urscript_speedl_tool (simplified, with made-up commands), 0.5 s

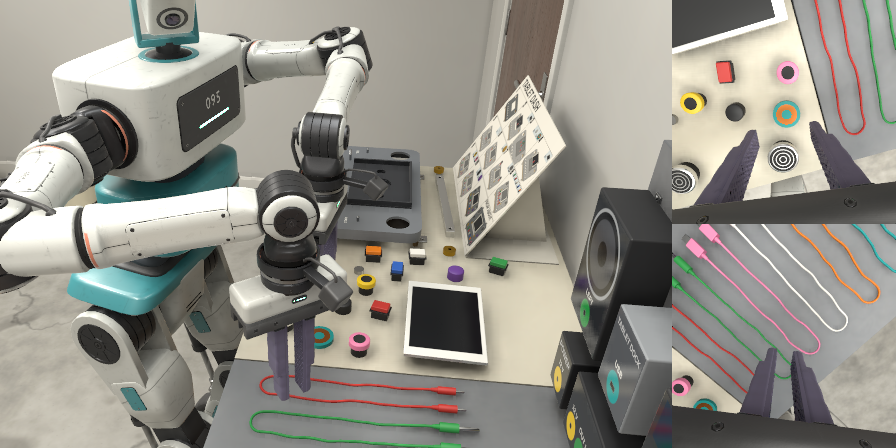R -45 577 558, 0 100 0, -86 0 -51, 18. L -12 600 802, 0 100 0, -26 0 -97, 64. Base. Camera 720, 1 52 85, 100 -2 0

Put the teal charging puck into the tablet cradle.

right: speedl(in_tool([0.000, 0.000, 0.000, 0.00, 0.00, 0.00]), a=5)
right: rq_move(218)
left: speedl(in_tool([-0.002, 0.011, 0.123, -0.01, 0.02, 0.03]), a=5)
left: rq_move(128)
set_base([0.000, 0.000, 0.000])
